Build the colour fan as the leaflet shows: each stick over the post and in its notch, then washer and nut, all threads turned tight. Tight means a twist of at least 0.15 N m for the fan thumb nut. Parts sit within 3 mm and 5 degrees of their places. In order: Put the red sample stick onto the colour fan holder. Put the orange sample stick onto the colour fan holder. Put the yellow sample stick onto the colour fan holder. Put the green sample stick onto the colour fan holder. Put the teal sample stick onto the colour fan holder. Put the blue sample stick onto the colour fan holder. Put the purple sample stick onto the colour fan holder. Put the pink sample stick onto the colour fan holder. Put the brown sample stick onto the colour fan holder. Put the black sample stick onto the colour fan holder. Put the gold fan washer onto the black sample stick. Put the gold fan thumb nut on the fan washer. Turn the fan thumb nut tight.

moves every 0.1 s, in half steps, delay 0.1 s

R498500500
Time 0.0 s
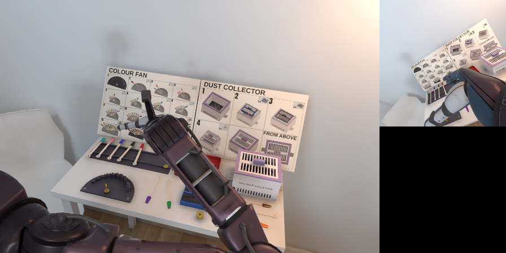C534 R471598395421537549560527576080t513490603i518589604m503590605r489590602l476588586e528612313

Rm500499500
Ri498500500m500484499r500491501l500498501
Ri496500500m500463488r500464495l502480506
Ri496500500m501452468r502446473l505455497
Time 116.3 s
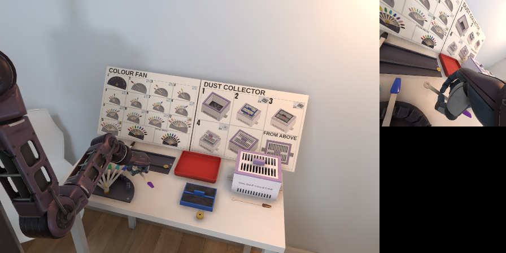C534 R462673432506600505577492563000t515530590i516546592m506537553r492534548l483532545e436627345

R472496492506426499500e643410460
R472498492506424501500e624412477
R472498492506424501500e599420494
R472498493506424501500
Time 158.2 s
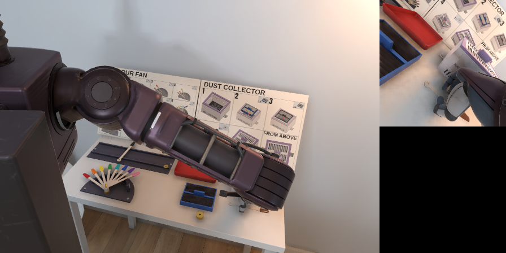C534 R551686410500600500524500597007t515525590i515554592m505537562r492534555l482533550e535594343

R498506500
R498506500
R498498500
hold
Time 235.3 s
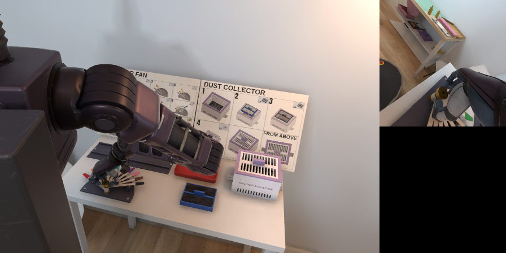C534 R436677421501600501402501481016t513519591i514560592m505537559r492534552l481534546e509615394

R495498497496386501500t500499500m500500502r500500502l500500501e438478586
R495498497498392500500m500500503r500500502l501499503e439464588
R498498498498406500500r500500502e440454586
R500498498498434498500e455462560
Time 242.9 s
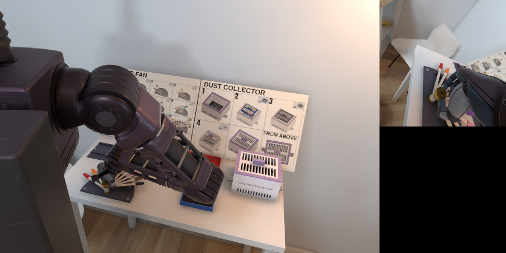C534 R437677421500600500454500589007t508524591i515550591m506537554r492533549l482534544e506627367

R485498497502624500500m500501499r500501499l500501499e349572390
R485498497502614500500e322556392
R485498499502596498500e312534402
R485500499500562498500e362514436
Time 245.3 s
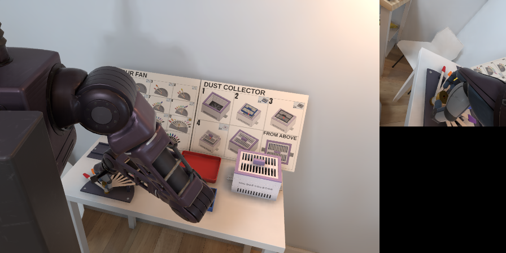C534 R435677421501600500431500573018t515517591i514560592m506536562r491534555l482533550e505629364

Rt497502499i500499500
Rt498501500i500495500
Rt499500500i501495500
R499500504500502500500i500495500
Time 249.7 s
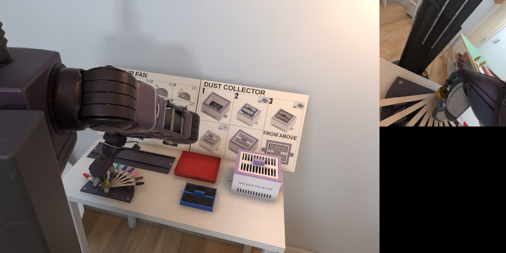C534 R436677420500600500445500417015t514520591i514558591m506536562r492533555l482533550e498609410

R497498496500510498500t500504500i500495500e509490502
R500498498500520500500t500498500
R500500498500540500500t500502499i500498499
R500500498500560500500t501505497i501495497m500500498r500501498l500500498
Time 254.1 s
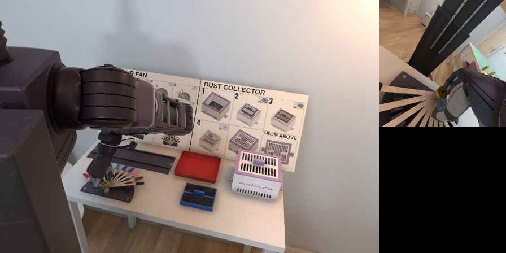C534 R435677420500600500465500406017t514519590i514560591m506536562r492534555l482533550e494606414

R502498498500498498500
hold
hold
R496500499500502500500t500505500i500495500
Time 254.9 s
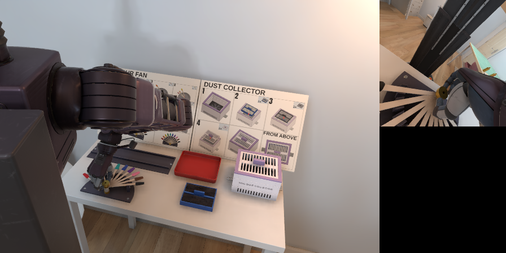C534 R436677420500600500460500408011t514522591i514555592m506536562r492534555l482533550e494603416

R498500498502560500500t500499499i500499499
R500500500502586500500t500504499i500497498m500500499r500500499l500500499
R500500502502604500500t501508498i501495497m500500497r500500497l500500498
R500500502500616500500i501494497
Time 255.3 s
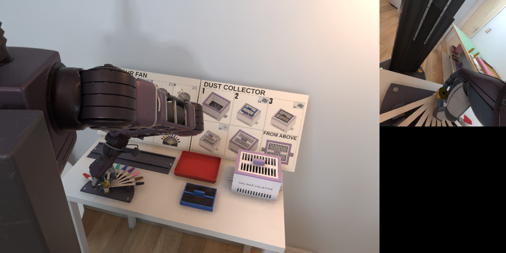C534 R436677420501600500426501433011t513521590i515554591m506536561r492534555l482533549e501604412

R500498500500616502500t501507498i501493497m500500497l501500498
R500498498500614502500m500500497r500500498l501501498e555526419
R499498496502612502500t501508497i501491497r500500498e538552396
R497498496502614502500m500500497r500500498l500500498
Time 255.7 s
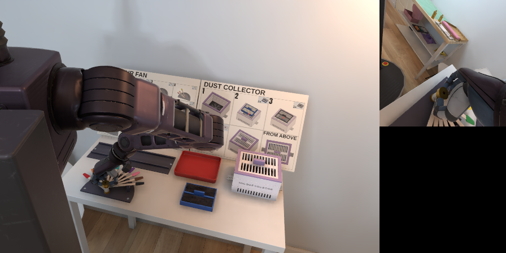C534 R436677420501600499401501513010t513523590i515554591m506536557r492534551l483533547e515609394

R498498498502616502500t502508497r500500498l500500498
R498498498502618500500
R500500498504620499500m500500498r500501498l500500498
R500500498504622499500
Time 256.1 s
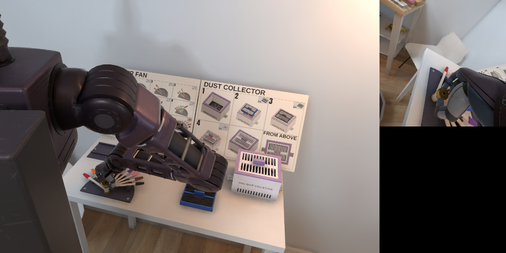C534 R437677420500600499431501572010t513523591i515554592m506536555r492533550l482533545e514619378

R500500498502618500500
R498498498502606498500m500501499r500501499l500501499e382562412
R497498496502592498500e370550414
R497500496501558496500
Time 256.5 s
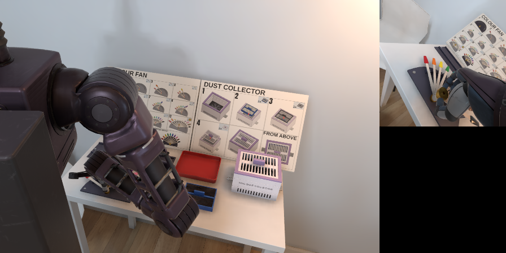C534 R437677420499600500498500600010t513523591i515554592m506537553r492535548l482534543e496634358

R497500496500528498500e448512468
Rr500501499l500501500
hold
hold
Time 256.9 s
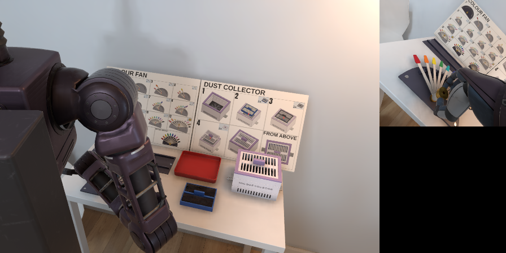C534 R437677420499600500517500599010t513523591i515554592m506537553r492535547l482535543e484637350

hold
R496498499500498498500t501506497i501493497
R496498499500492498500t500502499i500497499e494500491
R496500499500478498500t500499500i500501500e499498484
R496500499500460498500t500497501i500503500e515494485
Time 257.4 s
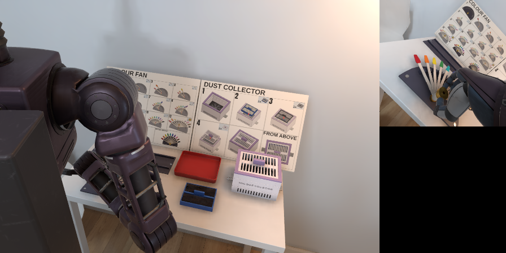C534 R437677420500600500514500599010t514523591i514555592m506537553r492536547l482535543e483637349

R498500500500432500500t499495500i499504499
R498500502498406500500
R501500504498390500500t500498500i500502500
R499500504498386500500t501500500i500501500m500499503r500499503l500499502
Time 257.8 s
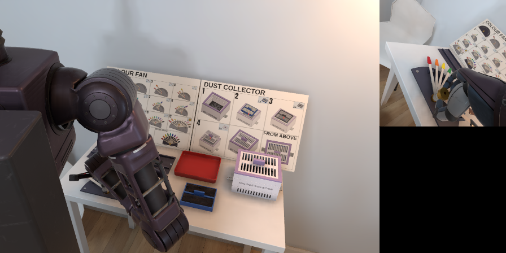C534 R436677420501600500465500594017t513518591i514559592m506537553r492536547l482535543e499632357

R498500502498386500500i500501500m500500505
R498500500498386500500m500500505r500498504l501498505
R500500500498388500500m500500505r500499504l500499502
R500500502496388501500m499500504e516438615
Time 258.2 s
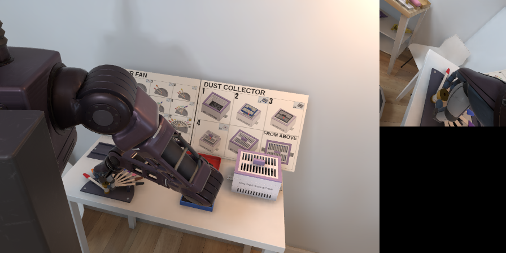C534 R436677420501600501410501543017t514519591i514560592m506537558r492534551l482533546e513619381

R500500502496388501500m499500503r500500503l500500501
R498498500496388501500m500500502l500500502
R498498498498388500500
R496498499498386500500r500500502l501500502
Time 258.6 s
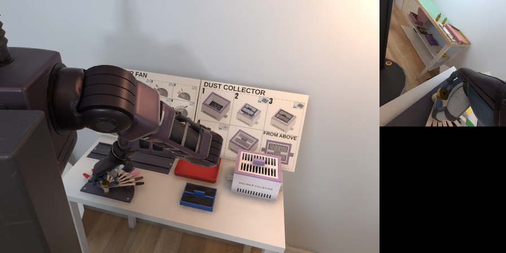C534 R436677420501600500402501480017t514519591i514560592m505537561r492534554l482533548e511613394

R495498497498384500500e431480580
R497498496498386500500e425460591
R500498498498398498500e426448589
R500498500497416496500t500501499e433452571
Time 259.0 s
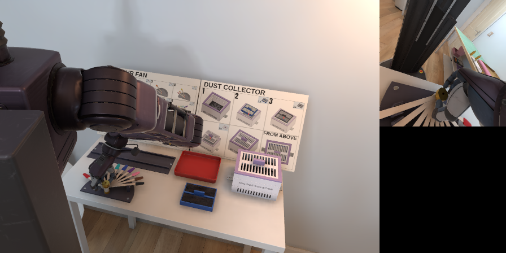C534 R435677419499600501451500413017t514518591i514560592m506537562r492534556l482533550e495606414

R502498500499446496500
hold
hold
hold
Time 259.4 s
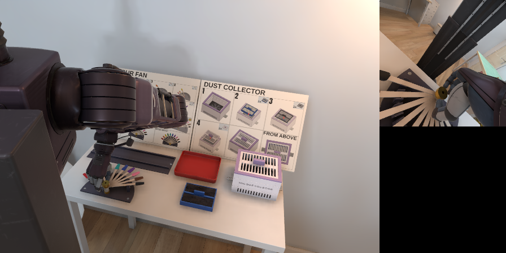C534 R436677420501600500480500402017t514519590i514560592m506537562r492534556l482533550e490603419

R498500500500500500500
hold
R498500498
Rt500504500i500495500e501494504
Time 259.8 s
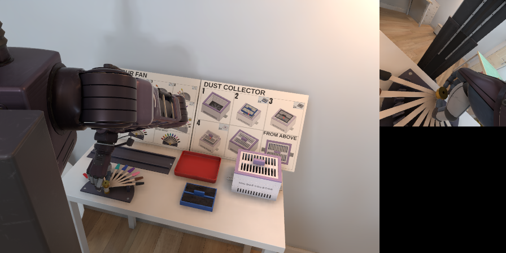C534 R436677420501600500480500402016t514519590i514560592m506537562r492534556l482533550e490603419

R499500496500504500500
R500500498500508502500i501495500e505488505
R500500498500514502500t500498500i501495500e511488502
R500500498500528500500i500499500
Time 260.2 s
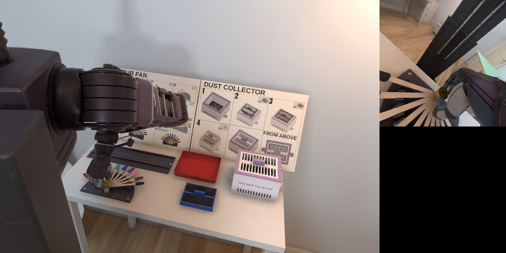C534 R436677420500600500476500403012t514522590i514556592m506537562r492534556l482533550e491601420

R498500498500550500500t501502499i501497498r500500499
R500500500500576500500t501507498i501494497m500500497r500500497l500500498
R500500500500600500500t501509497i501493496
R500498500500616500500i501493497
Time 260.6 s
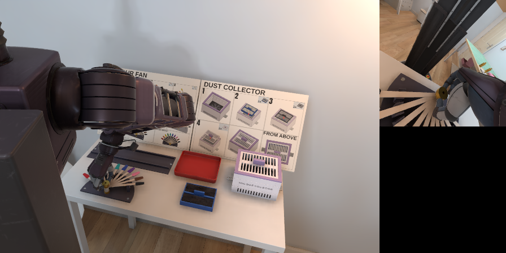C534 R436677420500600500449500414011t513521590i515554591m506537561r492534555l482533549e496601417

R502498500500618500500t502508497i501492497m500500497r500500498l500500498
R500498498500618500500r500500498e567506437
R497498496500616502500m500500497r500500498l500500498e557538409
R497498495500616502500t502507498m500500497r500500498l500501498e541566383
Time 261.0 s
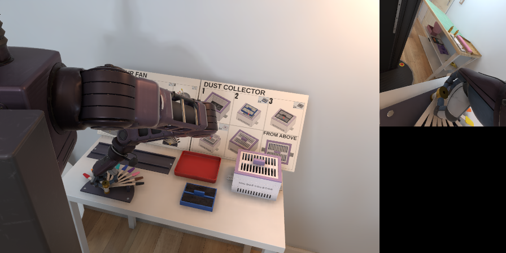C534 R436677420501600499401501484010t513523590i515554591m506537557r492534552l482533546e513604401

R499498494502620502500
R497500496502624500500m500500498r499500498l500501498
R500500498502624500500
R500498498502626500500
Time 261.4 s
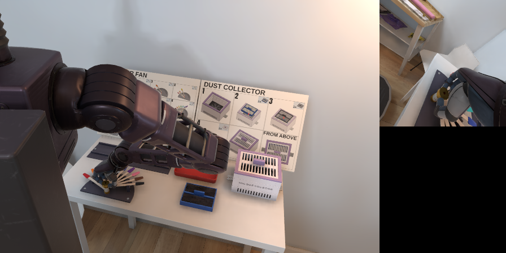C534 R436677420500600499419501559010t513523591i515554591m506537554r492534549l482534544e514619378

R500498498504626499500m500501499r500501498l500501499
R500498498504622497500
R498498498502608498500e370566402
R499498496502584498500e374546412
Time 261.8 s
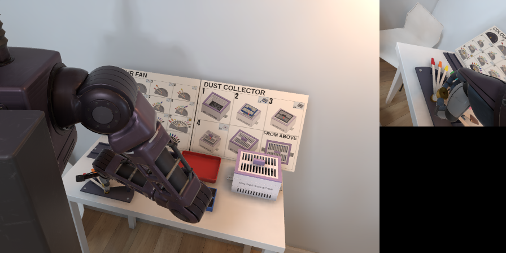C534 R437677420499600499478500598010t513523591i515554592m506538553r492534548l482535543e500631362

R499500496502548498500
hold
R500500498500504498500
hold
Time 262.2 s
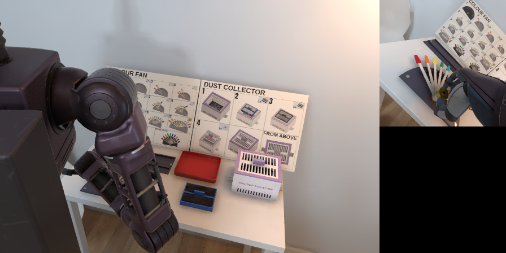C534 R437677420499600500516500599010t513523591i515554592m506538553r492535547l482535543e484637351

Rt502505498i501494498r500501500
R498498498500498498500t500502499i500497499e493502493
R498498498500496498500t500499500i500501500r500499500e490502490
R498498500500482498500t499497500i500502500r500499500e497500484
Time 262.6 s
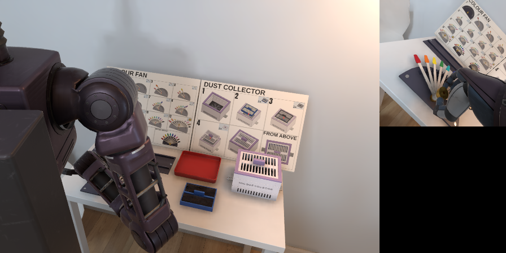C534 R437677420500600500516500599011t514523591i514555592m506538553r492535547l482535543e483637350

R498500500500466498500t499495501i500504500e511496485
R498500502500438500500
R498500502500410500500t500498500
R498500502500392500500t500500499i500502499m500500501r500500501l500500501
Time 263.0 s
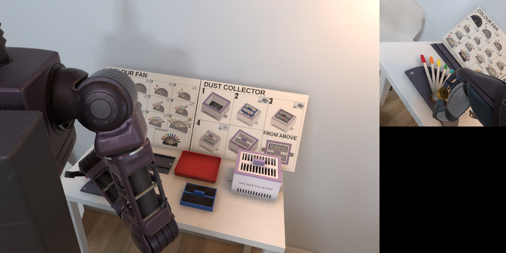C534 R437677420501600500486500599017t513518592i514559592m506538553r492534548l482535543e493635352

R498500502498388500500m500499504r500500503l500498502
R498500502498386502500i500501499m500498506l501497503
R498500500498386502500t501500500m500499506r500500505l500499503
R500500500496388501500m500500505l500500502
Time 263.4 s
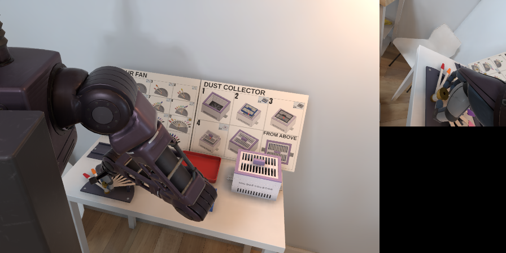C534 R436677420501600500428501570017t513519591i514560591m506537557r492534550l482534545e508626367

R500500502496388501500r500500504l500500502e518436615
R498498502496388501500m500500502r500500502
R496498501498388500500r500500502
R496498499498386500500l500500501
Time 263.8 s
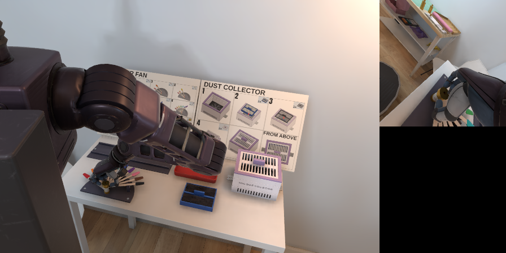C534 R436677420501600500400501502017t514518591i514560591m506537562r492534554l482533548e513614389

R498498498496386501500l500500501
R497498496496386501500l500500501e435484579
R495498497498388500500l500500501e428466588
R498498498498396500500e427450591
